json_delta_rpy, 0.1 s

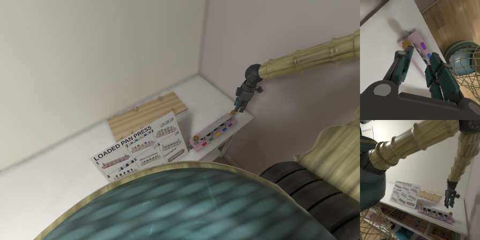R 539 -550 189, 0 0 -100, -85 53 0, 36. Base. Head -20 54. Camera 119 -26 856, 55 -20 -81, -34 -94 0

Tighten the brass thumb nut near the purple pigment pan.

{"done": true}
